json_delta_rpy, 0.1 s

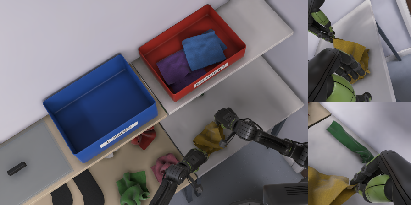R 500 -115 119, 13 1 -99, 99 5 13, 0, tips 12 47 123, 23 51 126, 3 52 126, -13 47 122, -28 49 109. L 408 61 92, 2 -10 -99, -24 96 -10, 34, tips 15 -22 124, 21 -71 125, 4 -72 125, -13 -72 121, -28 -74 110. Base. Camera 50 321 1932, 36 -13 -92, -55 -83 -10

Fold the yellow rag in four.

{"right": {"position": {"x": 9.5, "y": -0.4, "z": 3.0}, "rotation": {"roll": 0.0, "pitch": -0.2, "yaw": -0.6}}}
